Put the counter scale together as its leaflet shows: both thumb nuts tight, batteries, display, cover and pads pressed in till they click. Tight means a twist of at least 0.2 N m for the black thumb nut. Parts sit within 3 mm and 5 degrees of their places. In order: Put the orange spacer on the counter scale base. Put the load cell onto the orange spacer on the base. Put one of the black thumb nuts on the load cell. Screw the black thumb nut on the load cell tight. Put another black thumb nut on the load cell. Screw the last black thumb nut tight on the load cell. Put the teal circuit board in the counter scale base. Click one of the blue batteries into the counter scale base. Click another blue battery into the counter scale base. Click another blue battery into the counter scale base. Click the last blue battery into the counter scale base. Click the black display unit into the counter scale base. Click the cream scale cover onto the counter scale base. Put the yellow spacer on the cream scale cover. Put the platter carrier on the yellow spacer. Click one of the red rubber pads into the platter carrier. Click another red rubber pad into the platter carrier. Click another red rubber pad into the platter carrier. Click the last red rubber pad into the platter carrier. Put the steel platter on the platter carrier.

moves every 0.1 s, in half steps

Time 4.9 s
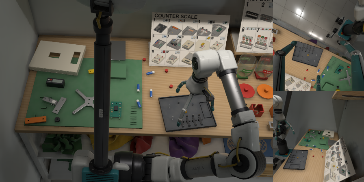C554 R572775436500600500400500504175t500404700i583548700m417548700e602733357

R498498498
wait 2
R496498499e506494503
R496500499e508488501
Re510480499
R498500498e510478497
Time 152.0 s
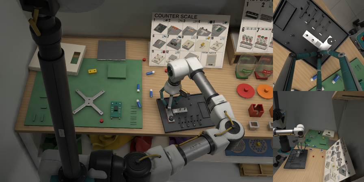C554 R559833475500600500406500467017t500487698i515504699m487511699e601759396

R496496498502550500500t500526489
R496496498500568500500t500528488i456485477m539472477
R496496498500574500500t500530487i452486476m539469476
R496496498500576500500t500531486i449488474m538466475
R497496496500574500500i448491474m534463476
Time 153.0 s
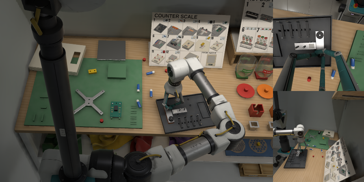C554 R560834476500600501406500535017t500491696i508486694m501519697e601759396

R493492495500502500500t501513496i480511496m502461491
R493492495500522500500t501511497i481511496m502463492
R490494497500544502500t501512497i480506495m511486494
R490494499500562502500t500510497i483506496m516501495
R490494499500564502500t500507498i486509498m513502497
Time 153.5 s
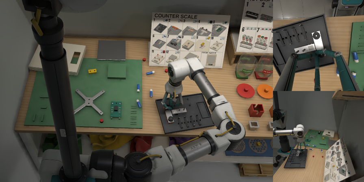C554 R561833475500600500419500558005t500493697i508488695m494499696e601759396

R488494498500546500500t500504499i490511500m508502498
Rt500501500i493512501m504501499
Rt500500501i494513502m502501500
Rt500499501i496514502m501502501
Rt500498501i496514503m501502501
Rt500497501i501512503m500502501
R496496501t500498501i503507502m499501500
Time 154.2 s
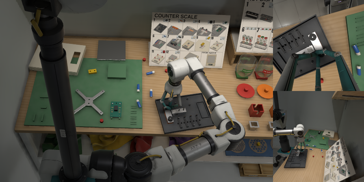C554 R560833475501600500428501570007t500492698i509488696m493502698e601759396

R500494500i502507501
R500488498t500498500i503507501m498501500
R498484498t500496500i503508502m497502500
R498480498t500496501i504508503m497503501e502490496
R498478500i503508502
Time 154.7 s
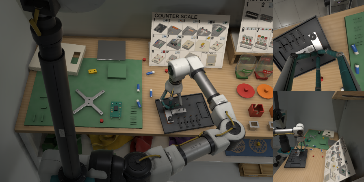C554 R560831475500600500428500569012t500488699i513495698m490505698e601758396

R498480498t500499500i500509501
R498486498t500499500i498508501m499501500
hold
Rt500499501i500503501
R498496498m499501500
Rt500499500i500501500
hold
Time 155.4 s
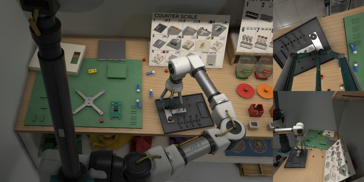C554 R560829475500600500428500569016t500486699i513507700m488507699e601757396

R498498498500494500500t500497500i502502500m498502501
R494500497500460500500t500493500i506504500m493504500
R490502497500420500500i506504500
R486502496500392500500t500496500m496502500
R484502496500380500500
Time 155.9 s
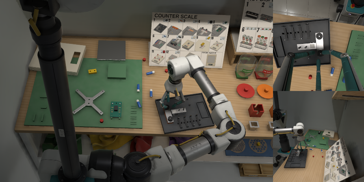C554 R559829475500600500405500530030t500478699i519511700m481511699e601757396

R484502496500378498500
R486502496500378498500e500500500
R490500497500378498500e500496502
R494500497500386500500e500496500
R496504498500418500500
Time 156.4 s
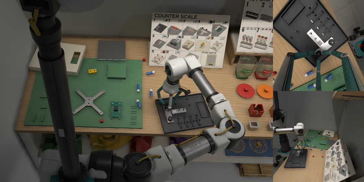C554 R557830475500600500417500444031t500478699i519511700m481511700e601757397

R498510498
R498514498
R498514498
R498508498
R498504498
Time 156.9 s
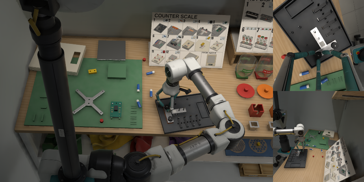C554 R557833474500600500424500435031t500478699i519511700m481511700e601758396

hold
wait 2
Rt500503500i498498500m502499500
Rt500505500i496497500m504498500
Rt500505500i496498500m504498500
Rt500505500i495498500m504498500
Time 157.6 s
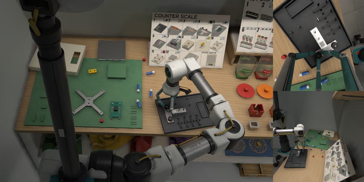C554 R557833474500600500424500435023t500482700i516509700m484509700e601758396

Rt500499500i499500500m504497500
Rt500502499i498499499m502499499
Rt500515495i482490493m517490493
Rt500526490i469482486m529483486
R498498498t500527489i468482484m531482484
Rt500525490i469482485
Rt500528489i466480482m536480481
Rt500531487i461478479m540477478
R496498499500502500500t500535484i457476475m544475474
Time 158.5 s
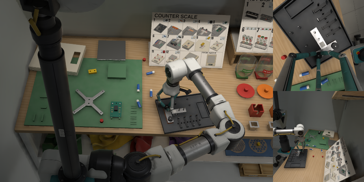C554 R558834474500600500424500436018t500485698i513507699m486508699e601758396

R496498499500512500500
R496498499500526500500
R496498498500536500500t500534485m544474474
R496498498500538500500
R496498498500526500500i455479475m542472475
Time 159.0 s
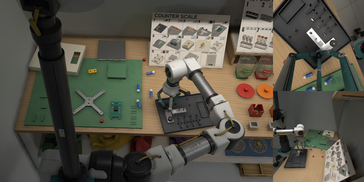C554 R557834475500600500413500450017t500486698i515504699m488510699e601758397

Ri453481475m540471475
hold
Ri452483474m539469475
hold
R496496498500504500500i451484474m538468475
R496496498500518500500
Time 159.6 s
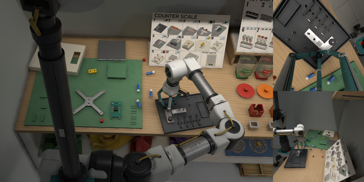C554 R557834475500600500410500456017t500486698i515504699m489510698e601758397

R496496498500532500500t500533485i451486474
R496498498500530498500
Ri450488474m537466475
Ri449489475m536464475
Ri448490474m535463474
hold
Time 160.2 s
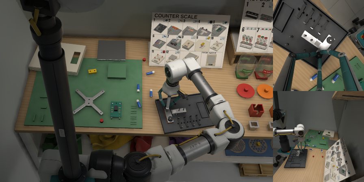C554 R557834475500600500405500470017t500486698i516503699m490511698e601759397

R496496498500504500500i448492474m535462474
R496496498500514500500
R496496498502526500500t501533486i447493474m534461474
R496496498502524500500
Rt501532486i447494474m534460474
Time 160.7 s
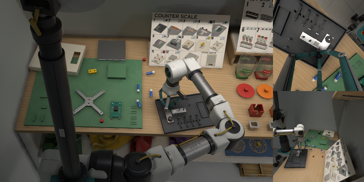C554 R557834475500600501402500480017t500486698i516503699m489511698e601759397

R496496498500506500500
Rt501532486i446495474m533459474
hold
Rt501525490i458491481m531472481
Rt500509498i486498496m510489496
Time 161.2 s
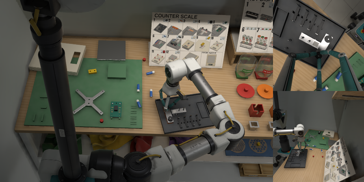C554 R557834474500600500402500481017t500486698i515504699m488510699e601759397

Rt500499500i501500500m500501500
Ri501501500m499501500
R498498498t500499499i501501500m498501500
Ri500502500
R498496498m499500500
R498490498
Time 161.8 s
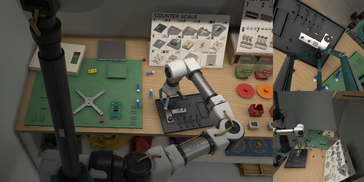C554 R557834474500600500402500482024t500482698i518505699m486512699e601759397

R498480498
R498470498
R498466498
R498462498t500499501i501502500m498500500
R498462498t500498501i500503500m497499500
